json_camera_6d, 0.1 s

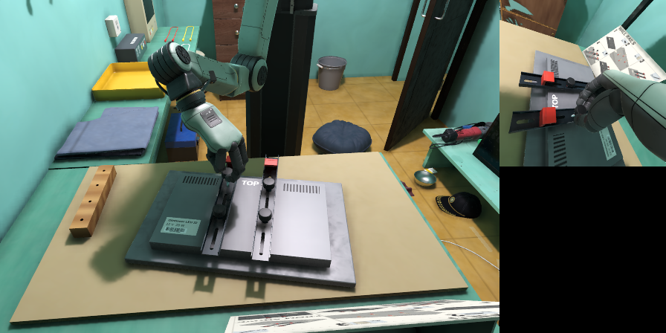R -54 7 744, 3 78 62, 74 40 -53, 18, tips 19 38 148, 30 75 149, 8 75 150, -13 51 67. Base. Camera 595, -1 -78 -62
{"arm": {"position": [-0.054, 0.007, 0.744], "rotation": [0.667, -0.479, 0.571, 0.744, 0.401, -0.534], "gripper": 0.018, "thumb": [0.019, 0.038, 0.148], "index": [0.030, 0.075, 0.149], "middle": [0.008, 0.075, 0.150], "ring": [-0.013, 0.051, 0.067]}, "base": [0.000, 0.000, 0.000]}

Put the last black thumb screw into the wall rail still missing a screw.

{"arm": {"position": [-0.054, 0.009, 0.745], "rotation": [0.667, -0.478, 0.571, 0.744, 0.401, -0.534], "gripper": 0.003, "thumb": [0.020, 0.053, 0.144], "index": [0.029, 0.069, 0.147], "middle": [0.008, 0.068, 0.147], "ring": [-0.013, 0.051, 0.067]}, "base": [0.000, 0.000, 0.000]}
